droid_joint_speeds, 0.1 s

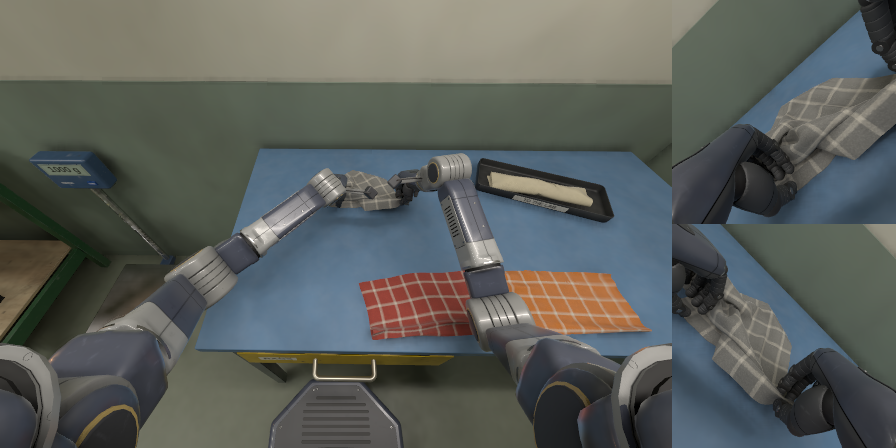R joints 23 42 -33 75 23 -73 0, 628 -198 906, 0 0 -100, 98 19 0, 0, tips 16 43 122, 21 57 125, 4 55 125, -13 51 122, -27 54 109. L joints 3 53 -59 60 13 -58 45, 655 -12 876, 13 -2 -99, -98 13 -14, 8, tips 15 -36 124, 21 -58 125, 4 -59 125, -13 -59 122, -28 -61 109. Torso joints 609. Base. Head 0 52. Camera 109 -1 1463, 61 0 -79, 0 -100 0

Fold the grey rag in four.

[0.00, 0.00, 0.00, 0.01, 0.00, 0.00, 0.00, 1.00, 0.000, 0.000, 0.000, 0.000, 0.000, 0.000, 0.000, 0.000, 0.000, 0.000, 0.000, 0.000, 0.000, 0.000, 0.000, -0.03, 0.05, 0.03, -0.08, 0.08, -0.01, -0.06, 0.83, -0.002, 0.018, 0.003, 0.000, -0.009, 0.005, 0.000, -0.010, 0.005, 0.000, -0.010, 0.000, 0.000, -0.010, 0.000, 0.000, 0.000, 0.000, 0.00, 0.00, 0.00]
